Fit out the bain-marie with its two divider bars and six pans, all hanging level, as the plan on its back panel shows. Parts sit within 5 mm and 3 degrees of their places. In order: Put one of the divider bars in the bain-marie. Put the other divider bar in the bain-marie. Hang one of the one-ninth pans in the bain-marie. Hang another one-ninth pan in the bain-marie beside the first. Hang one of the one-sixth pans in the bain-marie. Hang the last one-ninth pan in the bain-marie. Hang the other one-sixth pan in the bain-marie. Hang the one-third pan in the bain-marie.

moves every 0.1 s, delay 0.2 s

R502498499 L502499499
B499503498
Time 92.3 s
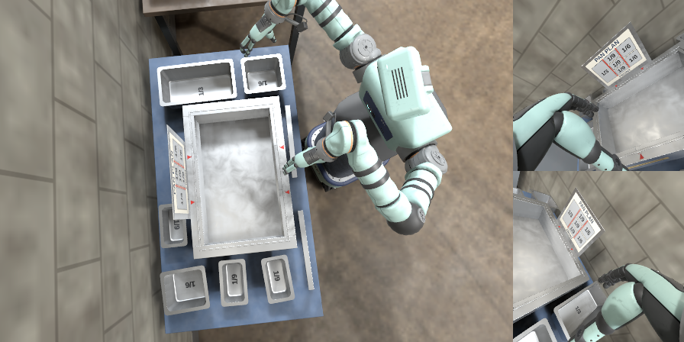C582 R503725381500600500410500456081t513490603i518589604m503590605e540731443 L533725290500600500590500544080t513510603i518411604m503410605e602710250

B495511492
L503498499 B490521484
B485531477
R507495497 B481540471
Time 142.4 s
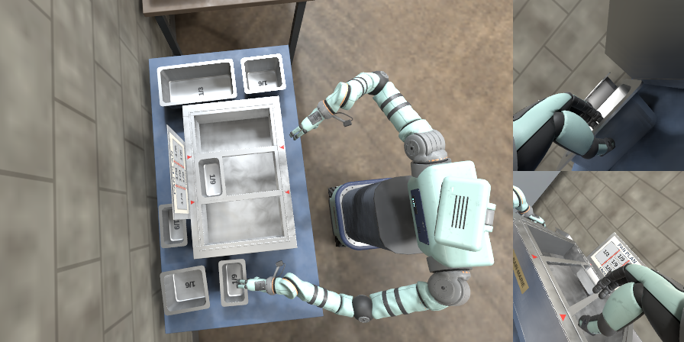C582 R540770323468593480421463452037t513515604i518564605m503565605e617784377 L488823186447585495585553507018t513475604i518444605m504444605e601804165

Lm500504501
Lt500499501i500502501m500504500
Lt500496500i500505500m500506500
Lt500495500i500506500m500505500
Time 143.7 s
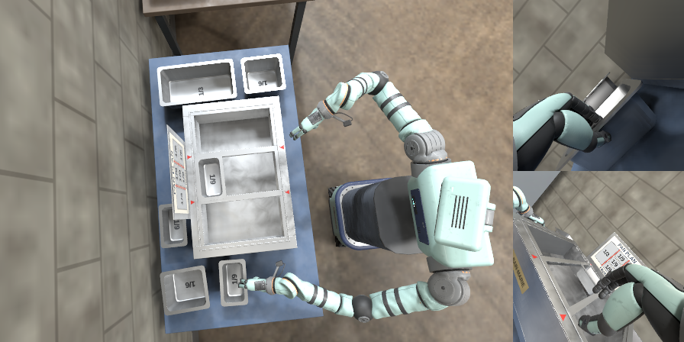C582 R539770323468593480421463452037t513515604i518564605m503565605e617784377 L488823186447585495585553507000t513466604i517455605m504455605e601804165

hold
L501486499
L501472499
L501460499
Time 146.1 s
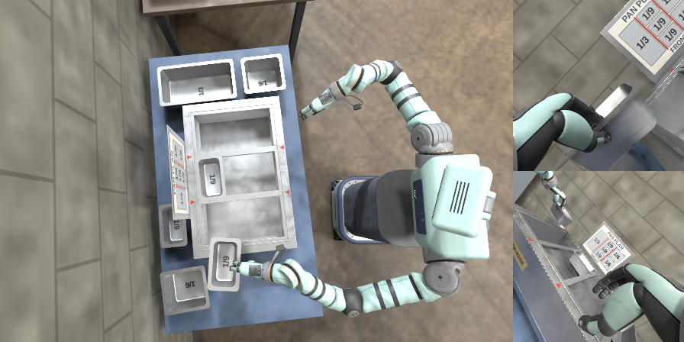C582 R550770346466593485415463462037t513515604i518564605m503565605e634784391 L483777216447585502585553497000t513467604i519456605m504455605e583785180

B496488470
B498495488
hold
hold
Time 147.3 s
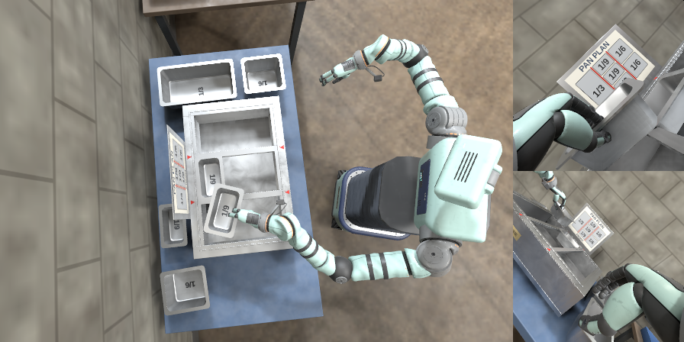C582 R567770372464593489411463474037t513515604i518564605m503565605e656784404 L482777253448585510583553485000t513467604i519456605m504454605e576785203

L531501532500494506500
L534501535501493507500
L535502537501492507500
L536502538500492507500e509516533
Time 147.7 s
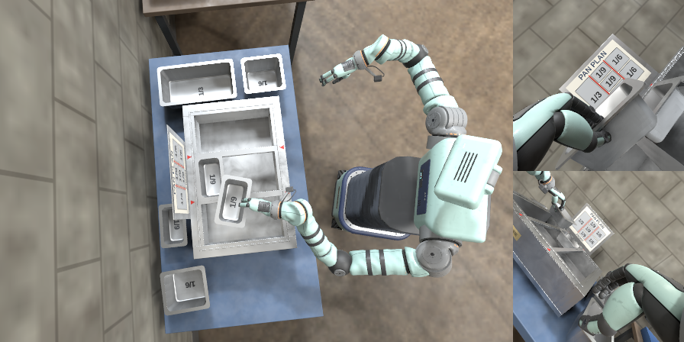C582 R567770372464593489411463474037t513515604i518564605m503565605e656784404 L492777264441581505580559491000t513467604i519456605m504454605e578793209

L536503538500493507500e510513534
L535502537500493507500e511511535
L533502534500493506500e512509534
L527501528500494505500e511506529
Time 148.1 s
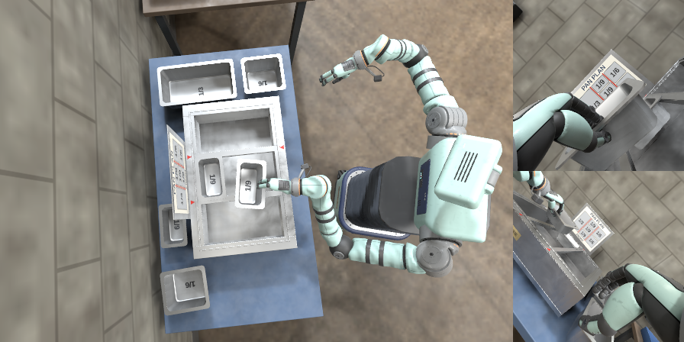C582 R567770372464593489411463474037t513515604i518564605m503565605e656784404 L507779280433574499574567500000t513467604i519456605m504454605e582801223

L520500521500496504500e508503522
L512499511500498503500
L505499502500499501500
hold
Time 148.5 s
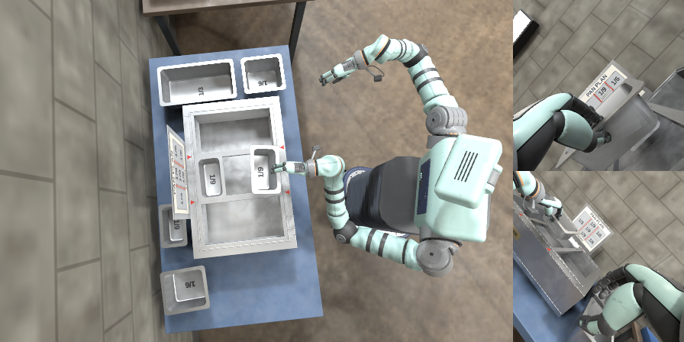C582 R567770372464593489411463474037t513515604i518564605m503565605e656784404 L518780293428569493568573507000t513467604i519456605m504454605e587804236

hold
hold
hold
L500498500
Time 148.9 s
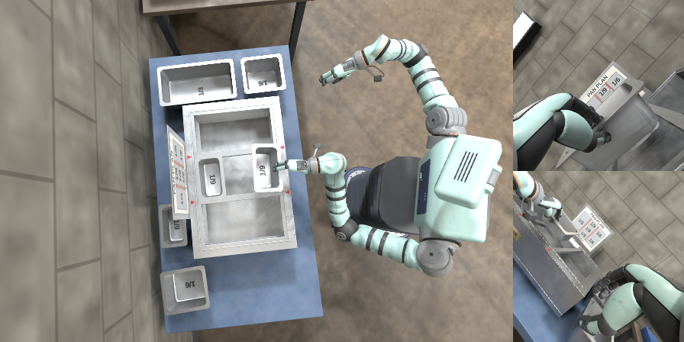C582 R567770372464593489411463474037t513515604i518564605m503565605e656784404 L519780294427568492568573507000t513467604i519456605m504454605e588804237

hold
L501498499
Li498509496m500506498
hold
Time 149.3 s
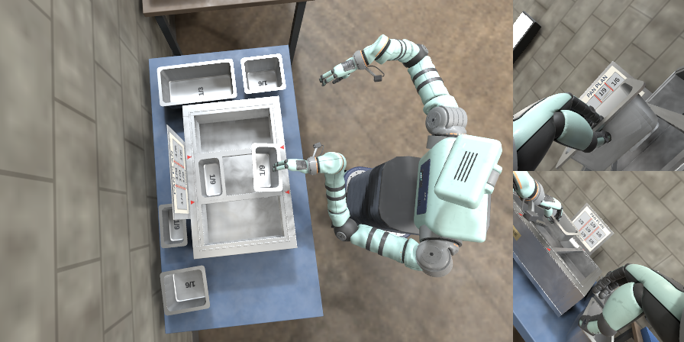C582 R567770372464593489411463474037t513515604i518564605m503565605e656784404 L519780294427568492568573507000t513467604i519456605m504454605e588804237

hold
L504509499501499500500
L507521500501498500500
L509523500501498500500
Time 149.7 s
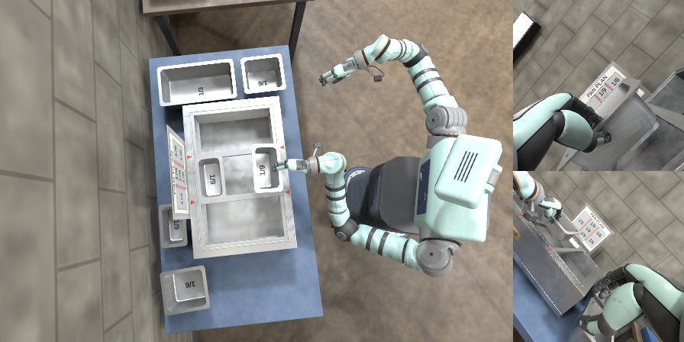C582 R567770372464593489411463474037t513515604i518564605m503565605e656784404 L519780294427568492568573507000t513467604i517456605m503455605e588804237

L510518500501498499500
L507511500501499496500
L502505499501500492500
L497501498502500487500e498493509
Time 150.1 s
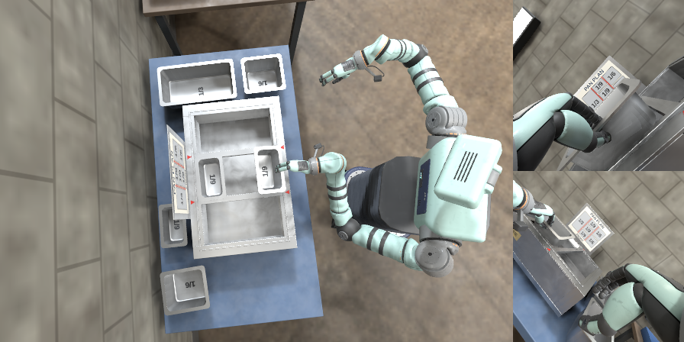C582 R567770372464593489411463474037t513515604i518564605m503565605e656784404 L522790295428569491568572510000t513467604i517456605m503455605e592810237

L493501498502500484500
L485502497501501487500
L477503496501501492500
L468504495
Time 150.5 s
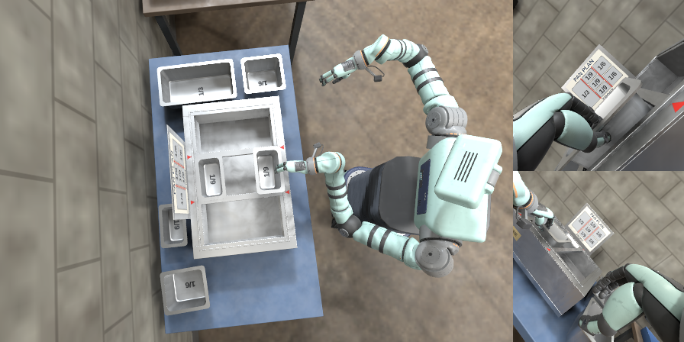C582 R567770372464593489411463474037t513515604i518564605m503565605e656784404 L521793295442581493580558512000t512467604i517456605m503455606e592808241

L462505494500500499500
L461505494
L464505494e484476496
L472504495e488480497
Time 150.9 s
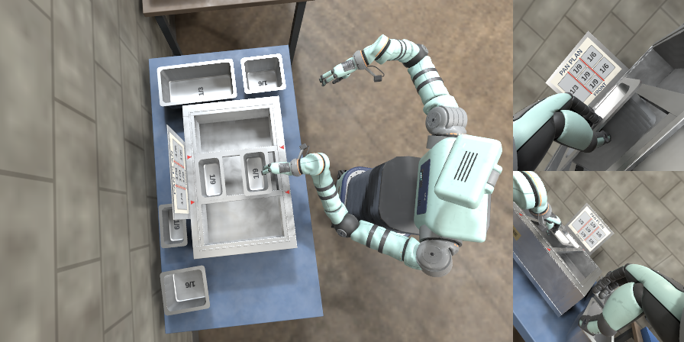C582 R567770372464593489411463474037t513515604i518564605m503565605e656784404 L508796293449586494585551512000t512467604i517456605m503455606e587801241

L481504495e493486499
L491502496
hold
hold
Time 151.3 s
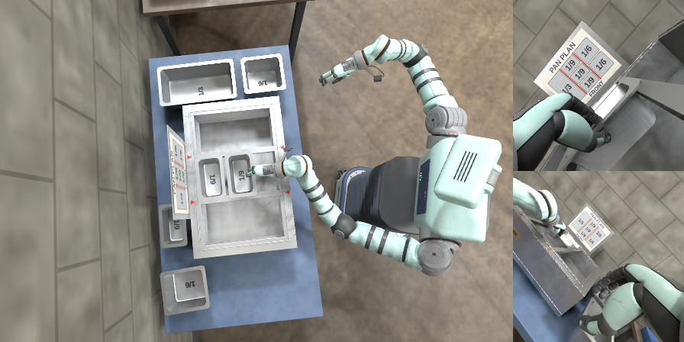C582 R567770372464593489411463474037t513515604i518564605m503565605e656784404 L495799292449586493585551511000t512467604i517456605m503455606e582793240

L501497499
hold
L501498499t501487495i500508496m501506496
L500499500499501500500
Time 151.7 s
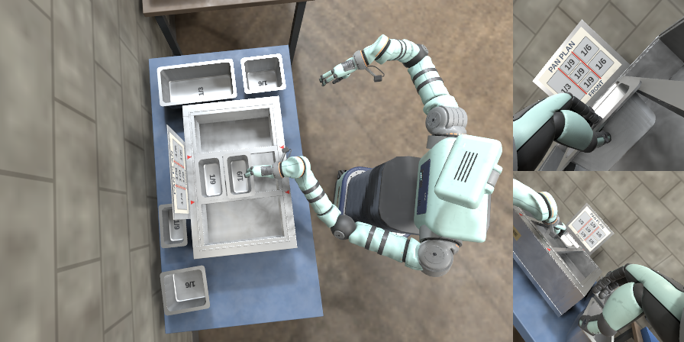C582 R567770372464593489411463474037t513515604i518564605m503565605e656784404 L494799291449586494585552511000t512467604i517456605m503455606e582793240

L499499500
L499501499499501500500
L501503499t501490497i500506498m500504498
L502502499t500497499i500502499m500501499
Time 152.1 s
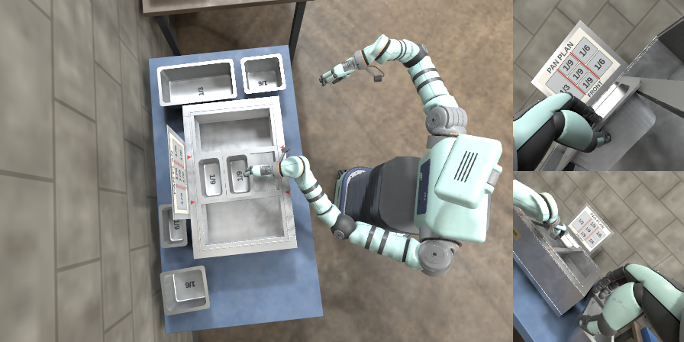C582 R567770372464593489411463474037t513515604i518564605m503565605e656784404 L493800292449586493585551510000t512467604i517455605m504455605e582792240

L502499499500500500500t500501500i500499500m500499500
L501499499m500499500
Lt500502500i500499500m500499500
Lt500503500i500498500m500498500
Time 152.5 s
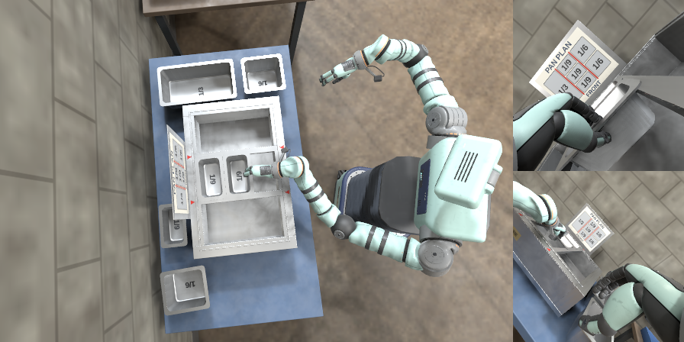C582 R567770372464593489411463474037t513515604i518564605m503565605e656784404 L493801292449586493585551509001t512467604i517454605m504454605e582792240

Lt500506500i500494500m500494500
Lt500511500i500489500m500488500
Li500490500
hold
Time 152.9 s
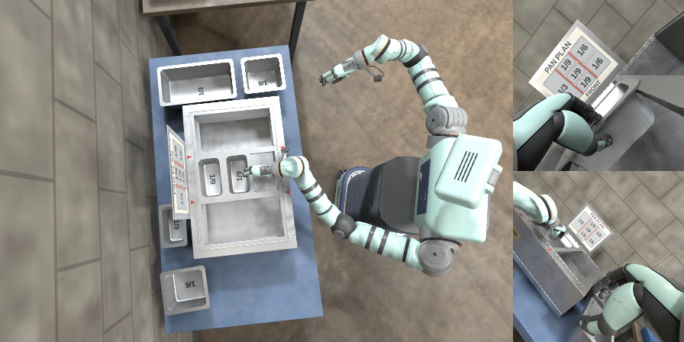C582 R567770372464593489411463474037t513515604i518564605m503565605e656784404 L493801292449586493585551509010t512472604i517450605m504449605e582792240

hold
Lm499499500
Lt501503500i500498500m499498500
L503496499t501505500i500496500m500496500
L504494499
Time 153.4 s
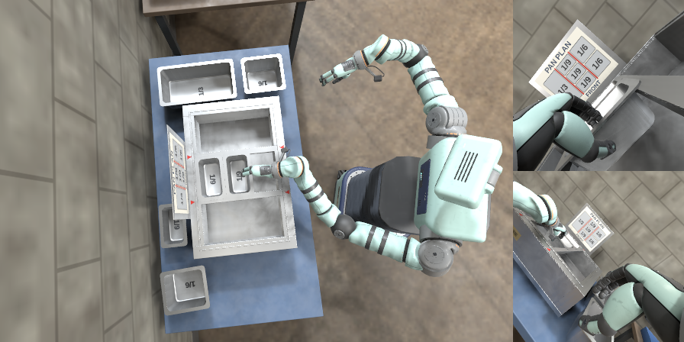C582 R567770372464593489411463474037t513515604i518564605m503565605e656784404 L493801292449586493585551509026t512480604i517441605m504441605e582792240

L505493499m500498500
L506490499
L505483499
L503475499
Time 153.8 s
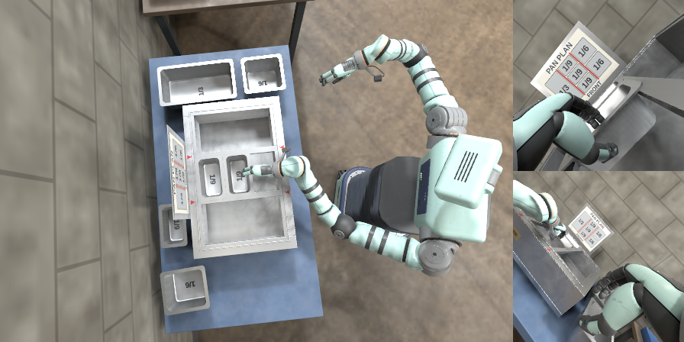C582 R567770372464593489411463474037t513515604i518564605m503565605e656784404 L494800292449586493585551509034t513484604i517438605m504437605e582792240

L502466499
L501460499
L502463499
L502471499e495482503
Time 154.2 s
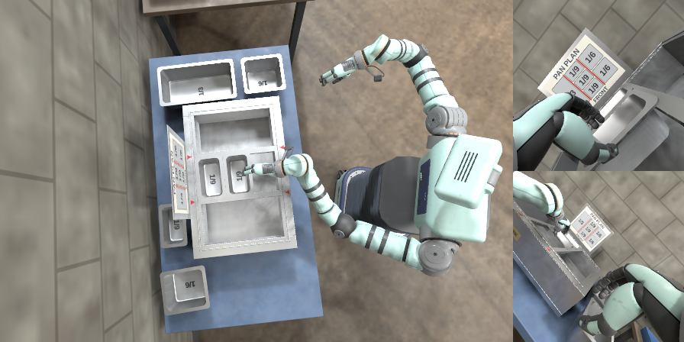C582 R567770372464593489411463474037t513515604i518564605m503565605e656784404 L495790292449586493585551509035t513485604i517437605m503437605e581789241

L501483499
hold
hold
hold
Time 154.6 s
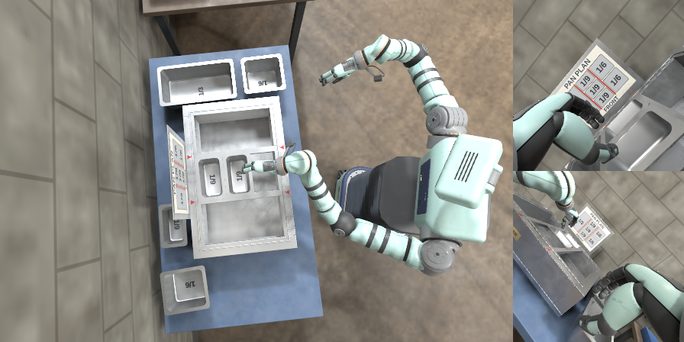C582 R567770372464593489411462474037t513515604i518564605m503565605e656784404 L495778292449586493585551509035t513485604i517437605m503437605e579783243

B502501503
L502498499 B509503513
B518506527
B527509542
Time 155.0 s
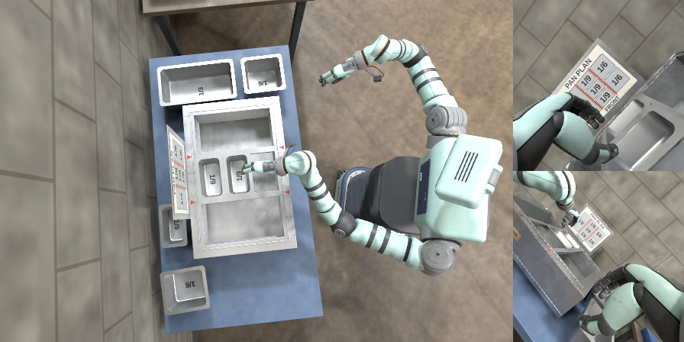C582 R566770371464593489411462473037t513515604i518564605m503565605e655784404 L495777291449586492585551510035t513485604i517437605m503437605e579783242

B535512553
B541514562
B544516568
B546518572
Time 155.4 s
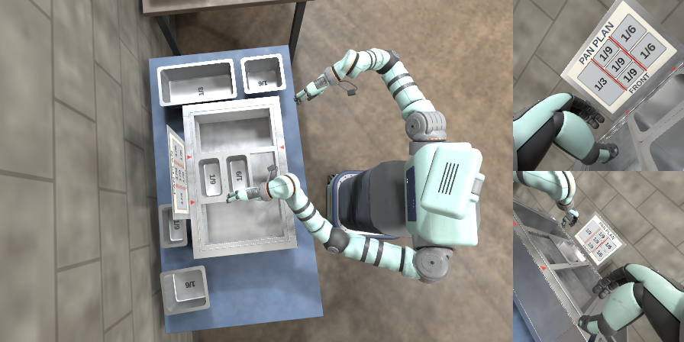C582 R539771351466593484416463462037t513515604i518564605m503565605e628784398 L479778262451586485583551522035t513485604i517437605m503437605e571783228

B546518572
B544516569
B540515562
B535513553
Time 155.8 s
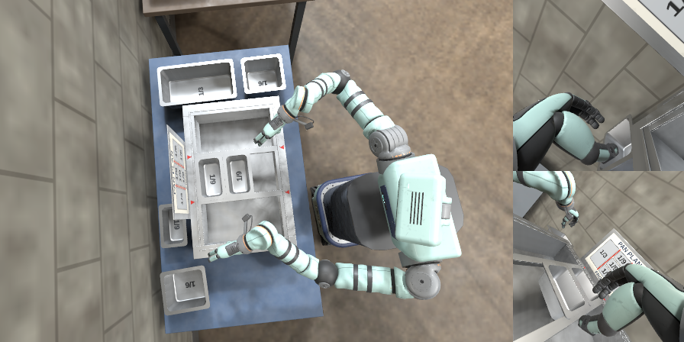C582 R504770313470593477426463444037t513515604i518564605m503565605e581784378 L465778213455586475577551539035t513485604i517437605m503437605e562783200

B527509541
B518506528
L504496502 B509503514
hold
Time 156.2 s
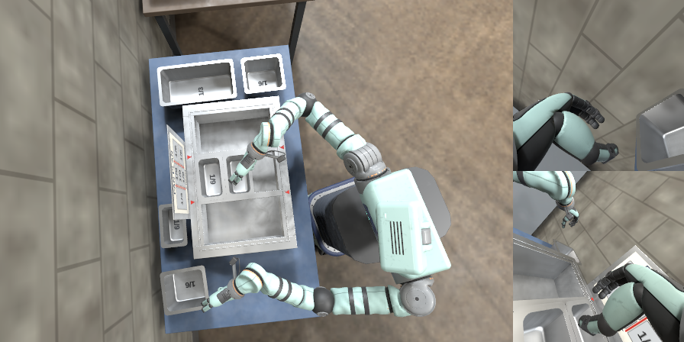C582 R485771282474593473435463434037t513515604i518564605m503565605e549784357 L461778178460586469570551550035t513485604i517437605m503437605e559783178

hold
hold
hold
hold
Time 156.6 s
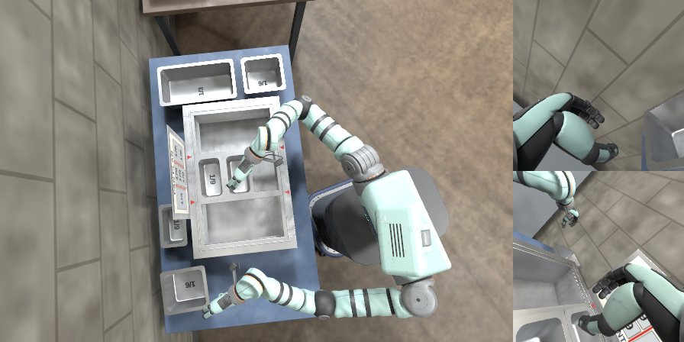C582 R485770280474593473436462433037t513515604i518564605m503565605e545784353 L462777175460586468569551551035t513485604i517437605m503437605e559783174

hold
hold
L502500503500505500500t500501500i500498500m500499500
L502504506500510501500
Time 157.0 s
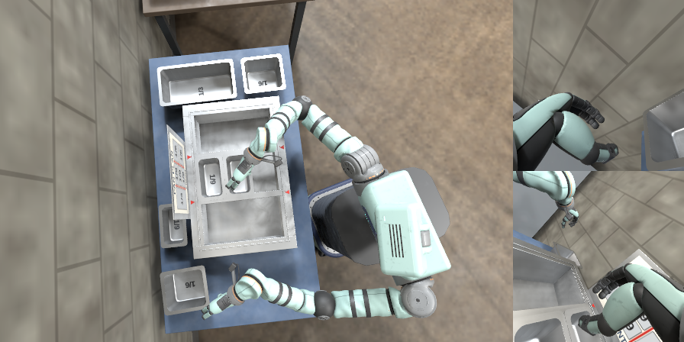C582 R484770280474593473436463433037t513515604i518564605m503565605e544784353 L462778175460586468569551551035t513485604i517437605m503437605e559783174

L501506508500513501500m500499500
L501507510501515501500
L501508511501517501500e507506482
L501508511500517501500e507504480
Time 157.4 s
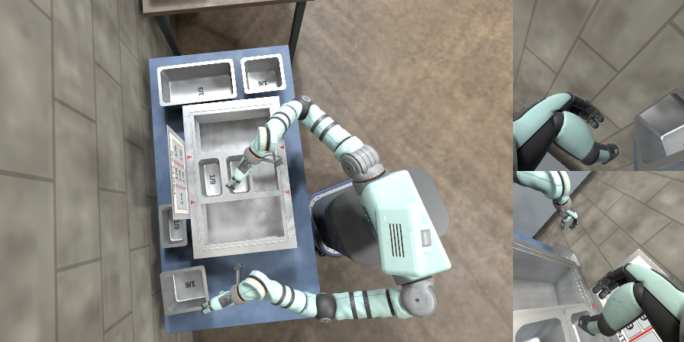C582 R484770280474593473436463433037t513515604i518564605m503565605e544784353 L461780178455585475576552540037t513485604i517435605m503436605e561786171

L500510508500517501500
L497513506501516501500
L492524505501510501500
L487534503501504500500
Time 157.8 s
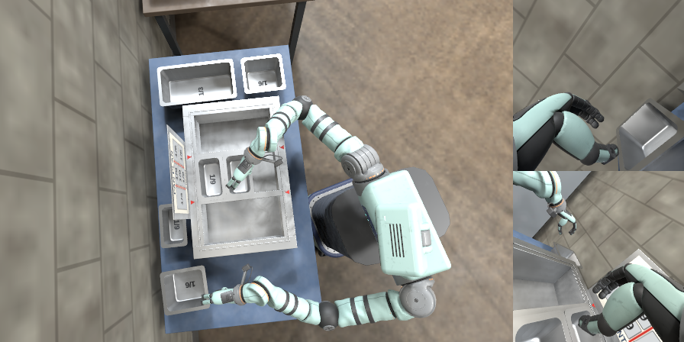C582 R484770280474593473436463433037t513515604i518564605m503565605e545784353 L460785183449585487583553519037t513485604i517435605m503436605e564789164

L486534501500502500500
L489527498
L495514498
hold
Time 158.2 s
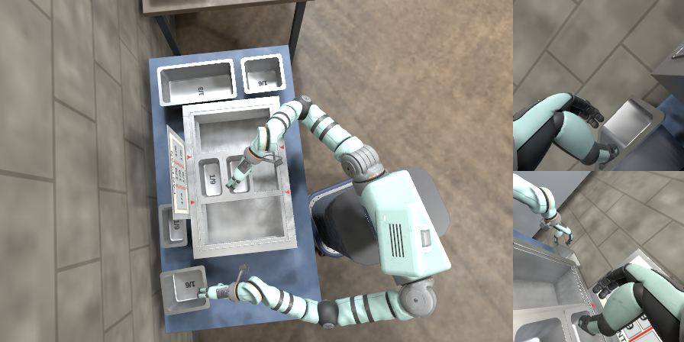C582 R484770280474593473436463433037t513515604i518564605m503565605e545784353 L454799184448585491584553514037t513485604i517435605m503436605e565791164

hold
L502498499
hold
hold
hold
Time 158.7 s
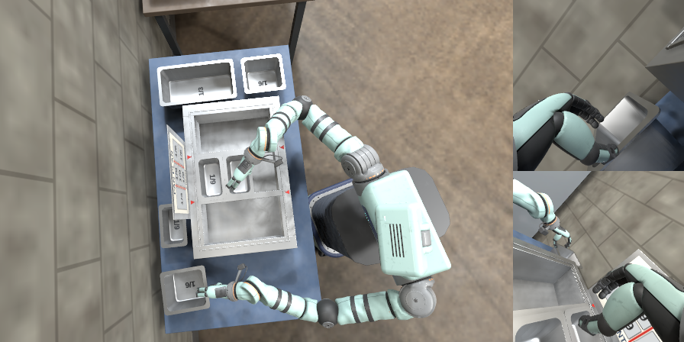C582 R484770280474593473436463433037t513515604i518564605m503565605e545784353 L453802184448585491584553514037t513485604i517435605m503436605e565792165

L502498499
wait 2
L501507499
L499516499
L498520499
L498520499501500500500t500497500i500502500m500503499
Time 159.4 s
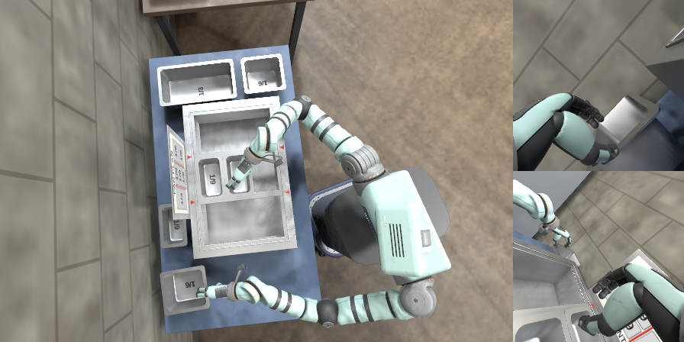C582 R484770280474593473436463433037t513515604i518564605m503565605e545784353 L453803184448585491584553514037t513485604i517435605m503436605e565792165

L496516499t500495500i500508500m500505499
L495511498i500504500m500505500
L497504499t500496500i500504500m500504500
Lt500497500i500504500m500504500
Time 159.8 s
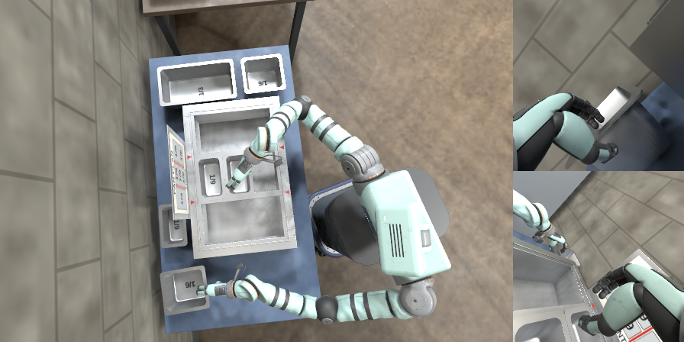C582 R484770280474593473436463433037t513515604i518564605m503565605e544784353 L451813183448585492584553514032t513483604i517438605m503438605e565794168

Lt500497500m500504500
Lt500497500i500504500m500504500
Lt500497500i500504500m500504500
Lt499497500i500504500m500504500
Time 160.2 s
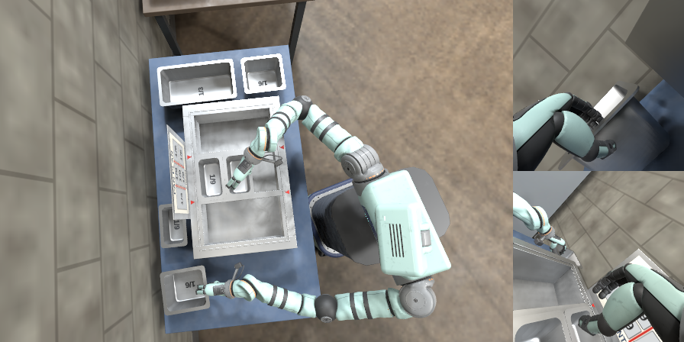C582 R484770280474593473436463433037t513515604i518564605m503565605e545784353 L450814183448585492584553514023t513479604i517444605m503444605e564793169

Lt499497500i500504500m500504500
Lt500496500i500505500m500504500
Lt500496500i500505500m500504500
Lt500496500i500505500m500504500
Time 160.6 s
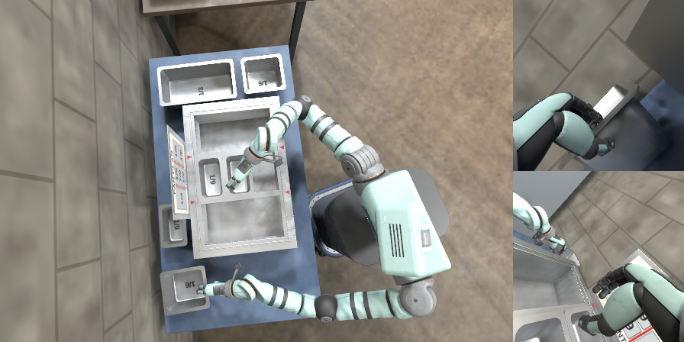C582 R484770280474593473436463433037t513515604i518564605m503565605e544784353 L450814183448585492584553514015t513476604i517448605m503448605e564793169

Lt500496500i500505500m500505500
Lt500496500i500505500m500505500
Lt500496500i500503500m500505500
Lt500498500i500504499m500501500
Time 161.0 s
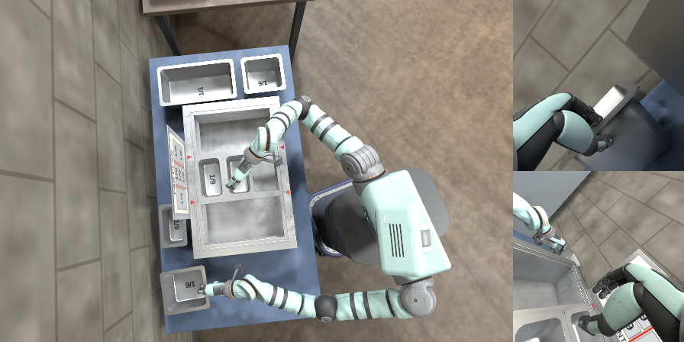C582 R484770280474593473436463433037t513515604i518564605m503565605e544784353 L450814183448585492584553514005t513471604i517454606m503454605e564793169

Lt501491497i500509496m500501498
Lt502484494i499513494m500504497
Lt502482492i499512494
Lm501505498
Lt502484493
Lm501505497
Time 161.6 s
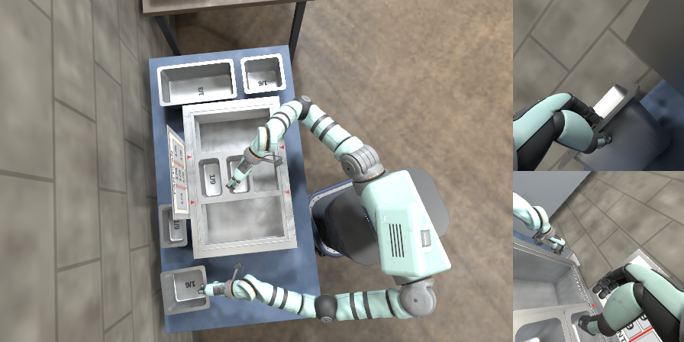C582 R484770280474593473436463433037t513515604i518564605m503565605e544784353 L450814183448585492584553514000t513468604i518457605m503456605e564793169

Lt501485494
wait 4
L503497500
hold
hold
hold
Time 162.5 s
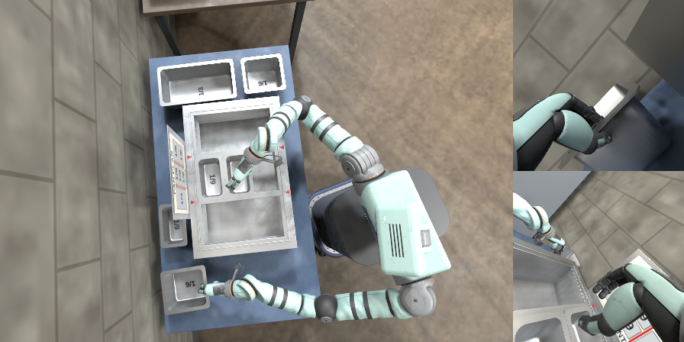C582 R484770280474593473436463433037t513515604i518564605m503565605e545784353 L450814183448585492584553514000t513468604i519457605m504456605e564793169

L502485499
L501472499499499501500
L502460500t502484494e494483496
L503450500
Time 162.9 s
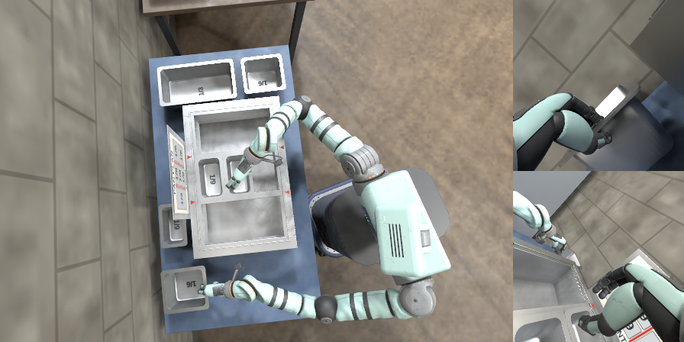C582 R484770280474593473436463433037t513515604i518564605m503565605e545784353 L450811183448585492584553514000t513469604i519457605m504456605e564792168

L503446499
L502445500t505484493i498509496m500508495
L503444500
L507445500
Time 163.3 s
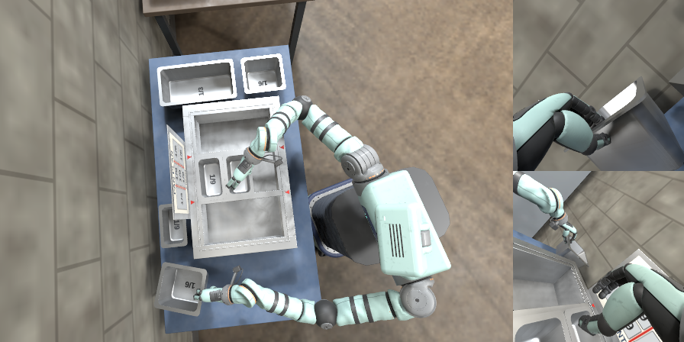C582 R484770280474593473436463433037t513515604i518564605m503565605e545784353 L450790183448585491584553515000t511469604i519458604m504454606e561785166

L520453501e499488491
L535463503t506484494m500508496e505503485
L546478504e510519484
L552491505e513528486
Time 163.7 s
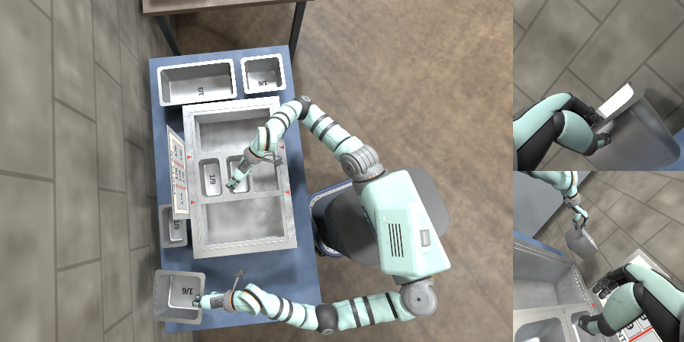C582 R484770280474593473436463433037t513515604i518564605m503565605e545784353 L456769184448585490584553514000t512468603i518457604m504455605e559776165

L554498506e515531489
L554499506
L553499506
L550499506
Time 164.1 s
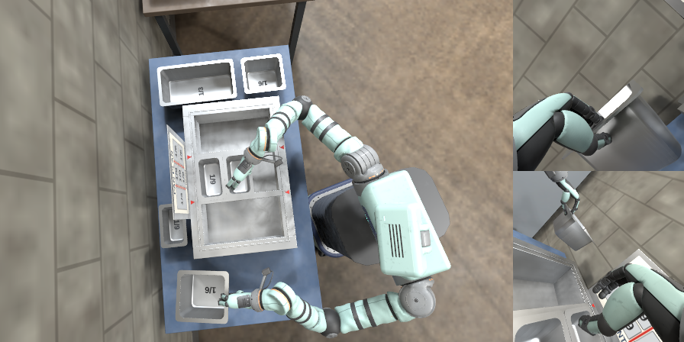C582 R484770280474593473436463433037t513515604i518564605m503565605e544784353 L478765186447584491583554514000t513469604i518457605m505455605e565787158

L542500505
L532500503
L519499501
Le502501497
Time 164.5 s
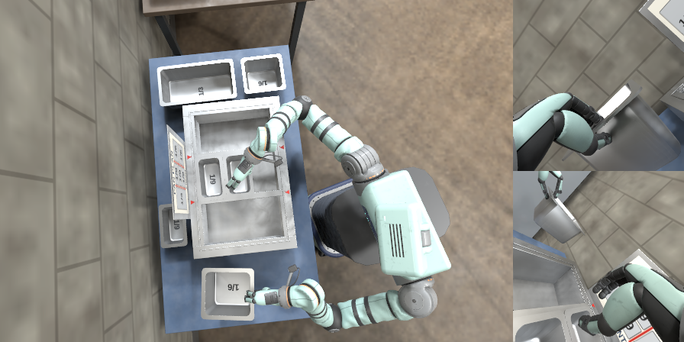C582 R484770280474593473436463433037t513515604i518564605m503565605e544784353 L497765188447584491583554514000t513469604i518457605m505455605e569797159

hold
hold
L502498500t506483493
L502498500500500501500
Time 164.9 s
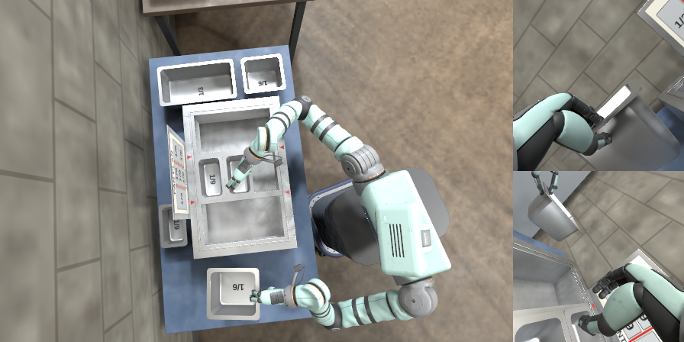C582 R484770280474593473436463433037t513515604i518564605m503565605e544784353 L500766188448585491584553514000t513469604i518457605m505455605e570799160

Le501494488
L502497500e503481472
Le504470462
Le506464461
